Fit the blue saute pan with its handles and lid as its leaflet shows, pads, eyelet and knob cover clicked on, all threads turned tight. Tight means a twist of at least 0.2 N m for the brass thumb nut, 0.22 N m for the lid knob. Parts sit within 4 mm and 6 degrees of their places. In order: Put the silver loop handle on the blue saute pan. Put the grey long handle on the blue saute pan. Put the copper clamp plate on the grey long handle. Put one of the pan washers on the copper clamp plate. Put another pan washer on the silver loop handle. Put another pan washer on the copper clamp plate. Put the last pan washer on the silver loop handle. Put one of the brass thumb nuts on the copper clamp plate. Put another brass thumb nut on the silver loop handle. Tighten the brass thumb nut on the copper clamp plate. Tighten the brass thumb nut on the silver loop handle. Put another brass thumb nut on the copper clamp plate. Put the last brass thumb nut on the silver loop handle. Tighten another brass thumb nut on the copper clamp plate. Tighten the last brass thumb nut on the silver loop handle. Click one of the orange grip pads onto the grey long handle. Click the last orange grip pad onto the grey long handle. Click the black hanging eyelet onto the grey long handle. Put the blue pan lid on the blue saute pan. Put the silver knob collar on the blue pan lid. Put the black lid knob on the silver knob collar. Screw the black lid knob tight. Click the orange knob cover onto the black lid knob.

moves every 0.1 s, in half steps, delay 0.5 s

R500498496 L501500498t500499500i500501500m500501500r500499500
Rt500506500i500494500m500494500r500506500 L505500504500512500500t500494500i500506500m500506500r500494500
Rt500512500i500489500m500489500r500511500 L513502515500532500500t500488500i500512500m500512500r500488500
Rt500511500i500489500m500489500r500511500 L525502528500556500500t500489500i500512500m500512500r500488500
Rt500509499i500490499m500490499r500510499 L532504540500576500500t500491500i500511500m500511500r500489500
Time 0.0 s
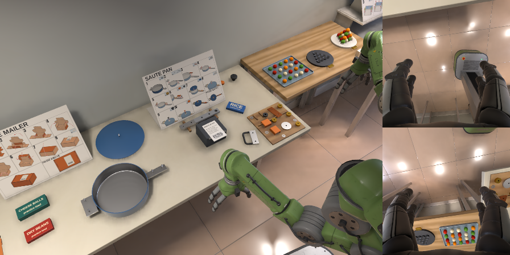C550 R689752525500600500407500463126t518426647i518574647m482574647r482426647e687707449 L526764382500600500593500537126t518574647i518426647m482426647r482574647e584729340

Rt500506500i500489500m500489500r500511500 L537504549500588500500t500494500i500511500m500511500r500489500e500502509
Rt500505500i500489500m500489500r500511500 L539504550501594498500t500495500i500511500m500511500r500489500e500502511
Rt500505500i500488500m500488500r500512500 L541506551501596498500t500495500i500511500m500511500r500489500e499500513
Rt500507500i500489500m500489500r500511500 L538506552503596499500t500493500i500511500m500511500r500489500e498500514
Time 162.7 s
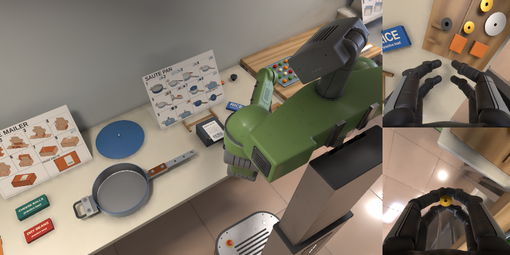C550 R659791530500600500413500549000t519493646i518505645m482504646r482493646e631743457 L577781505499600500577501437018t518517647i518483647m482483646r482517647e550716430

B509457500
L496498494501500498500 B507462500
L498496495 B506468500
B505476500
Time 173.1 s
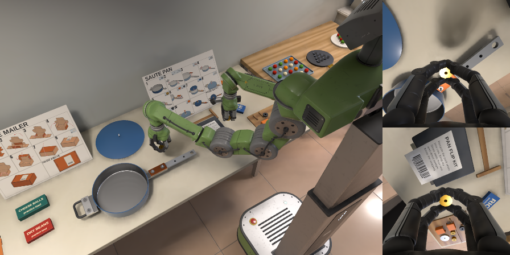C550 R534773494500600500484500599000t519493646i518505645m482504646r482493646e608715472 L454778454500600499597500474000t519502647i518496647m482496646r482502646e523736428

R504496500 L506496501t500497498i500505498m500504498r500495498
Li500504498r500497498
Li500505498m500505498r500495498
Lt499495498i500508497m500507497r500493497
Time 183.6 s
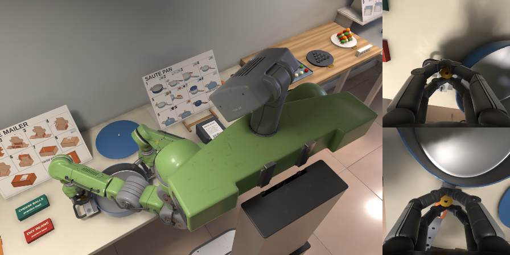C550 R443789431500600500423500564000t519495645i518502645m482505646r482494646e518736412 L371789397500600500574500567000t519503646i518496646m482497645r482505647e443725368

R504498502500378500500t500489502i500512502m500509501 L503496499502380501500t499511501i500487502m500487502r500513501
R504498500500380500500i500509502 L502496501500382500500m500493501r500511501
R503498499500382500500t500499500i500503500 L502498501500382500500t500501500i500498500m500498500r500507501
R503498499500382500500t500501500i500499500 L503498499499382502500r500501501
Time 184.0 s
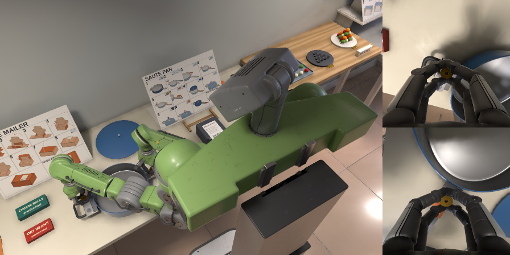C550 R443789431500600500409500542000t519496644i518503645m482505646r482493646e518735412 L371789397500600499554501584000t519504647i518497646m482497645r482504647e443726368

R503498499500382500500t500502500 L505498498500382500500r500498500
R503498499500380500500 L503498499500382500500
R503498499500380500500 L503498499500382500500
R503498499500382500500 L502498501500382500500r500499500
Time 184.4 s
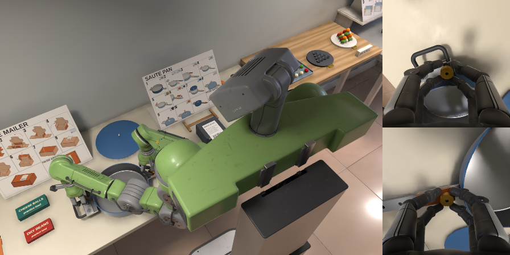C550 R443789432500600500410500457016t519484646i518516647m482514646r482486647e518734412 L371789397500600500472500596015t518516647i518485647m482484647r482515646e443730368

R503498499502382501500 L503498499500382500500
R503498499502380501500 L503498499500382500500
R503498497501380498500 L503496499500382500500
R503498499500382500500 L503496499500382500500
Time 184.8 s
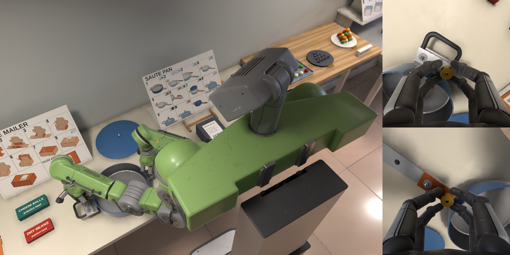C550 R443789432500600500474500404014t519485646i518515647m482515646r482485647e518733412 L371790397500600500409500541015t518515647i518485647m482484647r482516647e443733368

R503498499500382500500 L504498500500382500500
R504498500500382500500 L503498499500382500500
R503498499500382500500 L503498499500382500500
R503500499500382500500 L503498499500384500500
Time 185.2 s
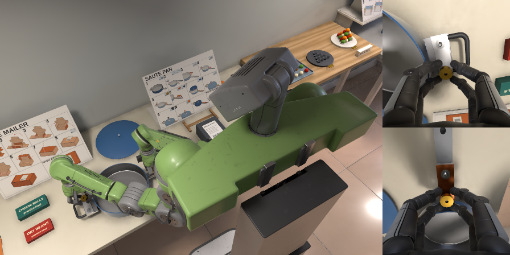C550 R443789432500600500557500418014t519485646i518515647m482515646r482485647e519731412 L371790397500600500409500458015t518515647i518485647m482484647r482515647e443736368

R503498499500382500500 L503498499500384500500
R503498499500382500500 L503498499500382500500
R503498499500380500500 L503498499499382502500
R504498500500380500500t500501500i500499500m500499500r500501500 L503498499499382502500t500499500i500501500m500501500r500499500
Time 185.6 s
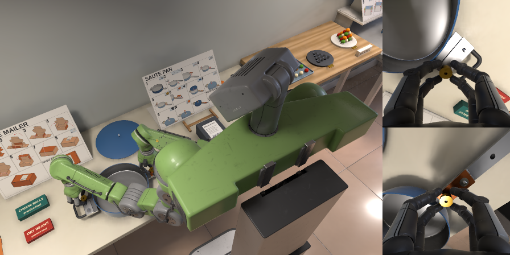C550 R443789431500600500599500489014t519485646i518515647m482515646r482485647e518729412 L371789397500600500473500404015t518515647i518485647m482484647r482515647e442738368

R504498500500382500500t500505500i500495500m500495500r500505500 L503498499500382500500t500495500i500505500m500505500r500495500
R504498500500384500500 L503496499502382501500i500505500m500505500
R503498499500416500500t500505500i500495500m500495500r500505500 L504498500502418501500t500495500i500505500m500505500r500495500
R503498499500466500500t500499500i500495500m500495500r500506500 Lt500495500i500505500m500506500r500495500
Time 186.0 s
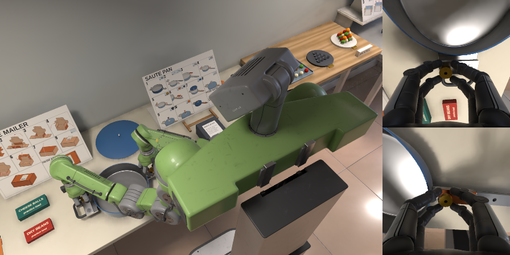C550 R443789431500600500573500568014t519485646i518515647m482515646r482485647e518726412 L371790397500600500555500416015t518515647i518485647m482484647r482515647e442740369

R503498499499528502500i500494500m500495500r500505500e497482501 L503496499500528500500t500499500i500505500m500505500r500495500e497502501
R503498499499582502500i500500499m500495500r500505500 L503496499499582502500i500501500m500506500r500495500
R503498499500612500500t500504499i500495498m500496498r500504498 L503498499500612500500t500496498i500506497m500505498r500495498
R503498499500620500500t500509497i500490495m500491495r500510495 L503500497500620500500t500490496i500512494m500511494r500489494
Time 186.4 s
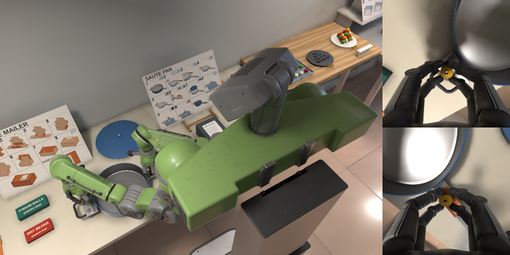C550 R443789432500600500496500600007t519489647i518512647m482512647r482489647e518723412 L371790397500600500599500487008t518511647i518488647m482488647r482512647e442742369

R503498499500622500500t500513495i500484493m500485492r500516491 L501498498500622500500t500487495i500517492m500516491r500483491
R503498499502624501500i500486493m500484492 L503498499500624500500t500489495
R503498499502624501500 L503496499500624500500
R503498499501622503500t500510495i500487493r500515492 L503496499499622502500i500516492
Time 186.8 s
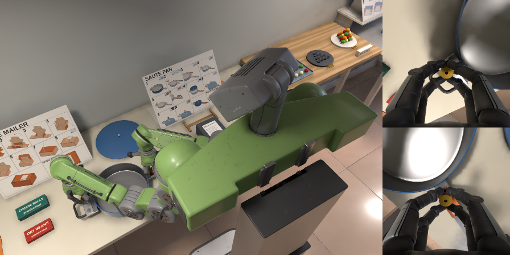C550 R443789431500600500507500600004t519488647i518508647m482507647r482494647e519721412 L371789397500600500597500475002t518509647i518491647m482493647r482507647e442743369

R502498501499622502500 L503496499499622502500
R502498501500622500500 L503496499500622500500
R504498502500624500500 L501498498500622500500
R504498502500624500500 L503498497500624500500
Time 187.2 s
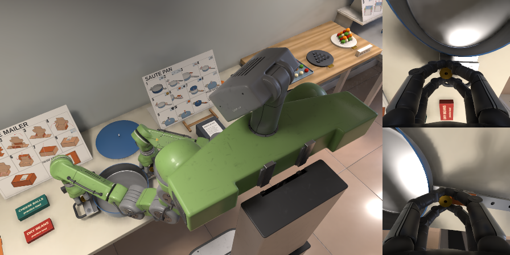C550 R443789431500600500582500558000t519492646i518504645m482506646r482495646e518725412 L371790397500600500542500409000t519505646i518493646m482495646r482506646e442741369

R504498502500624500500 L503496497499624502500
R504498502500622500500 L503496499499624502500
R504498502502622501500 L503496497500622500500
R504498502502624501500 L503498497500622500500
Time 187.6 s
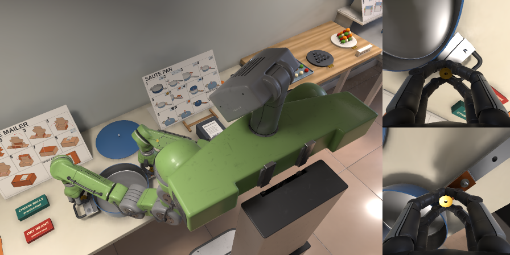C550 R443789431500600500596500474000t519493645i518504645m482506646r482495646e519728412 L371790397500600500456500410000t519505645i518493646m482495646r482506646e442740368

R504498502500624500500 L503498497499622502500
R504498502499622502500 L503496497499622502500
R504498502499622502500 L501496498500622500500
R504498502500622500500 L501496498500622500500
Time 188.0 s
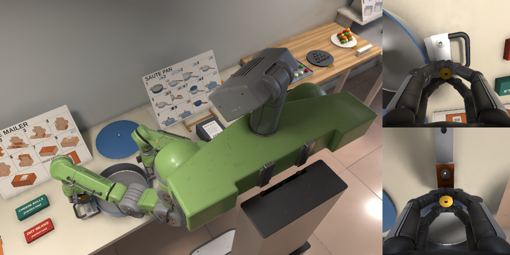C550 R443789431500600500540500408000t519493645i518504645m482506646r482495646e518730412 L371790397500600500402500478000t519505645i518493646m482495646r482506646e443738368

R504498502500624500500 L502496496499624502500
R504498502500624500500 L503498497499624502500
R506498501500622500500 L503498499500622500500
R506498501500622500500 L501496498500622500500
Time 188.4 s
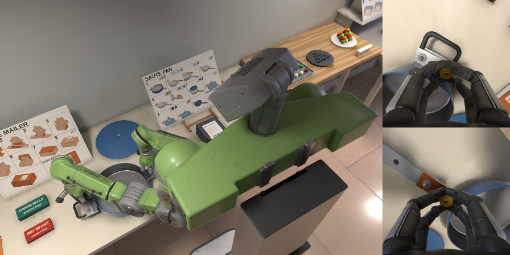C550 R443789431500600500453500412000t519493645i518504645m482506646r482495646e518733412 L371790397500600500421500562000t519505645i518494646m482495646r482506646e443735368

R504498500502624501500 L502496496500624500500
R504498502502622501500 L503496497500622500500
R504498500500588500500 L503496499500588500500
R504498500499540502500 L503496499500540500500
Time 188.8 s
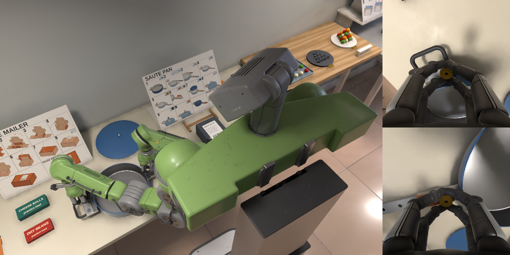C550 R443789431500600500402500481000t519493645i518504645m482506646r482495646e518734412 L371790397500600500499500600000t519505645i518494646m482495646r482506646e443732368

Li500515493m500513493r500485493
Lt500494497i500511495m500510495r500489495
R504498500500498500500t499508497i500489495m500487494r500512494 L503496499500498500500
R504498500500464500500t499502499i500497499m500495498r500503498 L503498499500464500500t500496498i500508496m500507496r500492496
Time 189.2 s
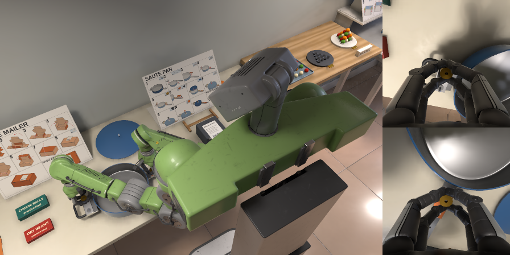C550 R443789431500600501423500564000t519493645i518504645m482506646r482495646e518736412 L371790397500600500577500564000t519505645i518494646m482495646r482506646e443729368

R504498500501416498500t500497501i500505501m500503501r500495501 L503498497499416502500t500502500i500500499m500499499r500499498
R504498500501386498500t500491501i500510501m500509501r500491501 L503496499501386503500t500509501i500492501m500492501r500507500
R504498500500378500500i500510500 L503496499502376501500t499510501i500489502m500491501r500509501
R504498500500376500500t500493501i500508500m500506500r500494500 L503496499500376500500t499509501i500489502r500509501
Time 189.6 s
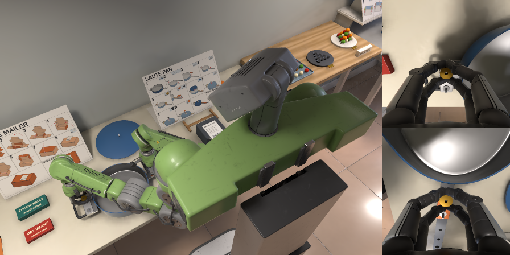C550 R443789431499600500436499577000t519493645i518504645m482506646r482495646e518736412 L371790397500600500587500549000t519505646i518494646m482495646r482506646e443729368

R503498499500378500500t500499500i500503500 L503498499500376500500t500503500i500495500r500507501
R503500499500378500500 L504500500500376500500r500503500
R503500499501378498500 L503498499500376500500r500500501
R503498499500378500500 L503498499500378500500r500499500
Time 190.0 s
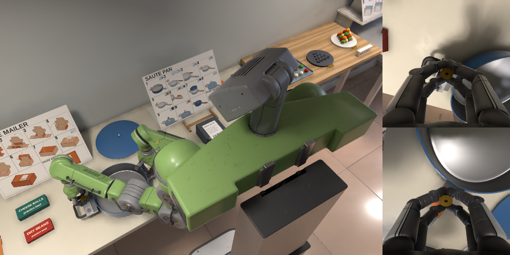C550 R443789431500600501407500537003t519490646i518509646m482509646r482491646e518735412 L371790397500600500553500585000t519508646i518494645m482492646r482507645e443731368

R503498499500378500500 L503498499500378500500
R503498499500376500500 L503498499500376500500
R503498499500376500500 L503496499499376502500
R503498499500378500500 L504498500500376500500
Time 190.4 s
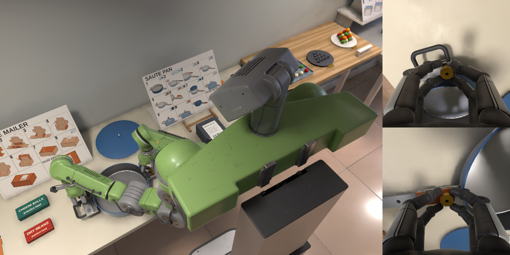C550 R443789431500600500413500450015t519484647i518516646m482515647r482485647e518734412 L371790397500600500466500594015t519515646i518485646m482485647r482516646e443734368

R503498499502378501500 L504498502500378500500
R503498499502378501500 L503498499500378500500
R504498500501378498500 L503498499500376500500
R503496499500378500500 L501498498500376500500
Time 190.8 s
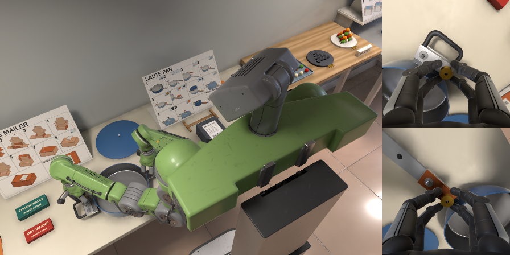C550 R443789432500600500484500401015t519485647i518516646m482515647r482485647e518733412 L371790397500600500405500532015t519515646i518484646m482485647r482515647e443736368

R503498499500378500500 L503498499500376500500
R503500499500378500500 L503498499500378500500
R503498499500378500500 L503496499500378500500
R504498500500378500500 L503498499500376500500
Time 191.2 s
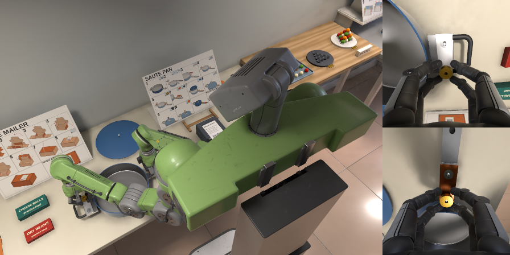C550 R443789431500600500567500426015t519485647i518515646m482515647r482485647e519731412 L371790397500600500416500446015t519515646i518484646m482485647r482515647e442739368

R504498500500378500500 L503498499499376502500
R503498499500376500500e497478501 L503498499499376502500
R503498499500378500500t500501500m500499500r500501500 L503496499502378501500m500501500r500499500
R503498499500378500500t500505500i500496500m500495500r500505500 L503496499502378501500t500496500i500504500m500505500r500495500
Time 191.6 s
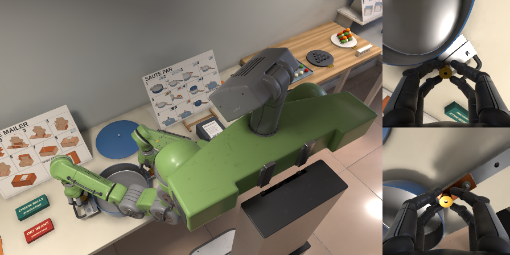C550 R443789431500600500600500505015t519485647i518515646m482515647r482485647e518728412 L371790397500600500490500401015t519515646i518484646m482485647r482515647e442741369

R503498499500380500500 L504498500500378500500
R503498499500414500500t500505500i500496500m500495500r500505500 L503496499500414500500t500496500m500505500r500495500
Rt500505500i500496500m500495500r500505500 L503498499t500496500i500504500m500505500r500495500
R504498500499528502500t500505500i500496500m500495500r500505500 L503498499499528502500t500496500i500504500m500505500r500495500
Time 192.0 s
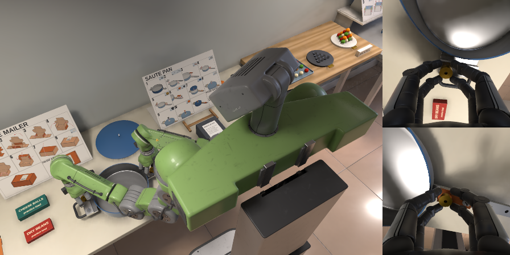C550 R443789432500600500559500581015t519485647i518515646m482515647r482485647e518725412 L371790397500600499572499430015t519515646i518484646m482485647r482515647e442742369

R503498499499582502500t500505500i500496500m500495500r500505500 L503498499499582502500t500496500m500505500r500495500
R504498500500612500500i500496500 L503498499500612500500t500495500i500504500r500496500
R504498500500622500500t500501499i500496500 L503498499500620500500i500504500r500499499
R503500499500622500500t500505497i500496498m500494497r500506497 L503498499500622500500t499498499i500504498m500506497r500494497
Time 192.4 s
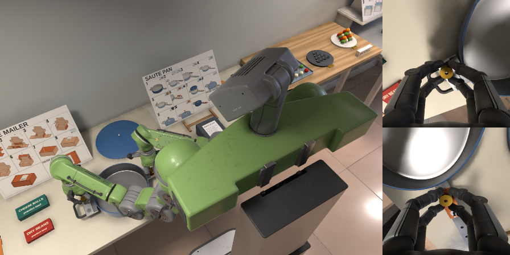C550 R443789431500600500483500599006t519490647i518512646m482510647r482489647e518722412 L371790397501600500600500503008t519511646i518488646m482489647r482511647e441743369

R503500499500622500500t499509495i500491495m500488494r500512494 L503498497500624500500t499495496i500510495m500512494r500488494
R503498499500624500500t499513494i500486492m500482491r500517491 L503498497500624500500t499491494i500515492m500517491r500482491
R503498499502624501500t499513494i500486493m500482491r500517491 L503498499500622500500i500516492m500517491r500482491
R504498500502622501500 L503496499500622500500i500515493
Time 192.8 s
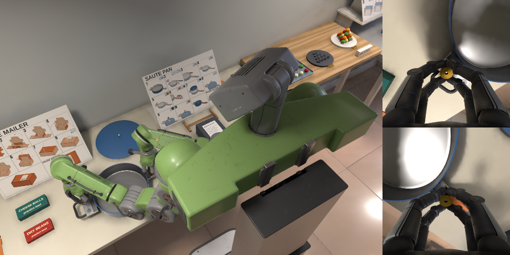C550 R443789431500600500528500596000t519493648i518508647m482507647r482493647e519724412 L371790397500600500591500458000t519507646i518491646m482493647r482508648e442743369

R504498502500622500500 L503496499500624500500
R504498502499624502500 L503496499500624500500
R504498502502624501500 L503496499499622502500
R504498500500622500500 L503496499499622502500
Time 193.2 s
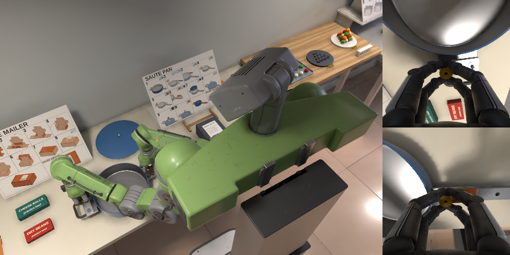C550 R443789431500600500592500538000t519494646i518506645m482506647r482494647e518727412 L371790397500600500525500403000t519505645i518492646m482495646r482506647e442742368

R504498502500622500500 L503496497500622500500
R504498502500622500500 L503496497500622500500
R504498500500622500500 L503496497500622500500
R504496500501622503500t500511495 L503496497499622502500
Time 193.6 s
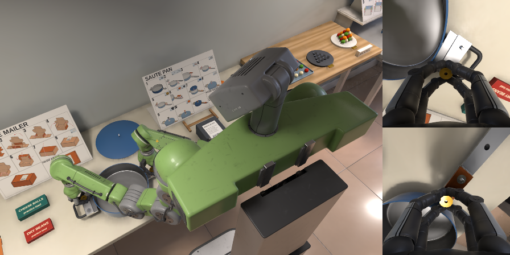C550 R443789431500600500588500452000t518495646i518506645m482506647r482495646e519730412 L371790397500600500440500420000t519504645i518493646m482495646r482506646e442740368

R504496500502622501500 L503496497499622502500
R504498500500624500500 L503496497500622500500
R504498502499624502500 L501496498500622500500
R504498502499622502500 L501496498500624500500
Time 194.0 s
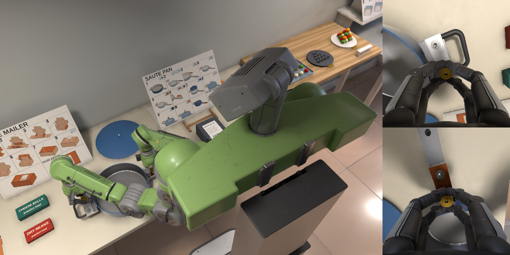C550 R443789431500600500518500402000t518495646i518506645m482506647r482495646e518732412 L371790397500600500400500496000t519504645i518493646m482495646r482506646e443738368

R504498500500622500500 L501496498499624502500
R504498502500622500500 L501496498499622502500
R504498502499622502500 L501496498500622500500
R504498502499624502500 L501496498500622500500
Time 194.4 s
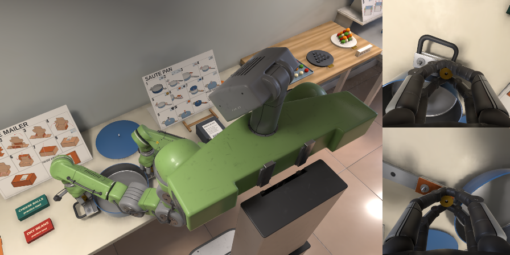C550 R443789431500600501435501424000t519495646i518506645m482506647r482495646e518734412 L372790397500600500434500575000t519505645i518493645m482495646r482506646e443736368

R504498502500622500500 L503496499500620500500e498480499
R504498502500588500500 L503496499500588500500
L503496499500540500500
R504498500502508501500
